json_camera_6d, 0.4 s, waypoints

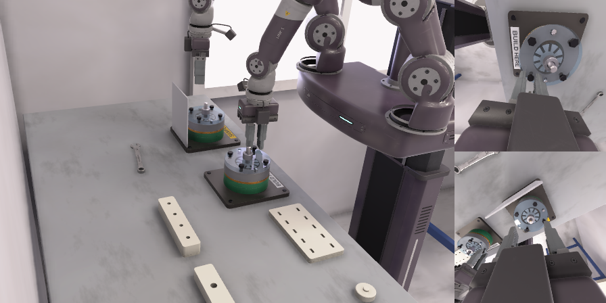R -83 -224 1407, -6 88 47, -8 -48 87, 56. L 73 -20 1257, -5 88 48, -97 8 -25, 20. Base. Camera 1527, 6 -88 -47
{"right": {"position": [-0.083, -0.224, 1.407], "rotation": [-0.995, -0.011, -0.097, -0.080, -0.477, 0.875], "gripper": 0.056}, "left": {"position": [0.073, -0.020, 1.257], "rotation": [0.257, 0.473, -0.843, -0.965, 0.078, -0.250], "gripper": 0.020}, "base": [0.000, 0.000, 0.000]}

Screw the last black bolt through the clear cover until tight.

{"right": {"position": [-0.083, -0.224, 1.407], "rotation": [-0.994, -0.007, -0.108, -0.091, -0.478, 0.874], "gripper": 0.056}, "left": {"position": [0.073, -0.021, 1.257], "rotation": [0.277, 0.473, -0.836, -0.959, 0.082, -0.271], "gripper": 0.000}, "base": [0.000, 0.000, 0.000]}
